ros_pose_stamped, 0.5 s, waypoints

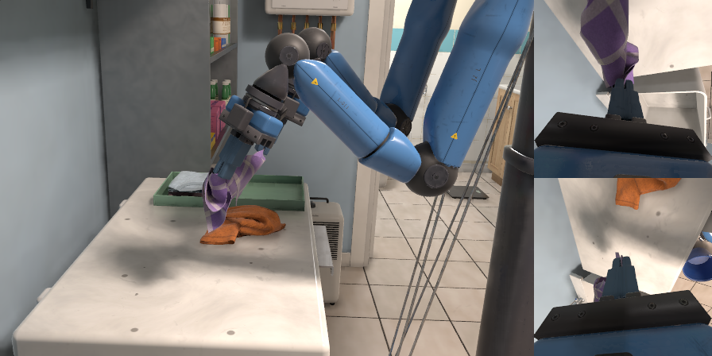R 477 66 244, 42 11 -90, -87 -22 -43, 3. L 536 242 241, 46 11 -88, -74 60 -32, 2. Base. Camera 435 1150 502, 3 -96 -29, -100 -4 2
right_pose: {position: {x: 0.4767, y: 0.0664, z: 0.2440}, orientation: {x: -0.769, y: 0.600, z: -0.134, w: 0.178}}
right_gripper: {position: 0.0025}
left_pose: {position: {x: 0.5362, y: 0.2417, z: 0.2414}, orientation: {x: -0.445, y: 0.862, z: -0.061, w: 0.237}}
left_gripper: {position: 0.0020}
base: {forward: 0.0000, left: 0.0000, turn_left: 0.000}

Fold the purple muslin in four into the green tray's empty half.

right_pose: {position: {x: 0.4768, y: 0.0651, z: 0.2446}, orientation: {x: -0.769, y: 0.599, z: -0.134, w: 0.178}}
right_gripper: {position: 0.0000}
left_pose: {position: {x: 0.5358, y: 0.2424, z: 0.2411}, orientation: {x: -0.448, y: 0.860, z: -0.060, w: 0.237}}
left_gripper: {position: 0.0025}
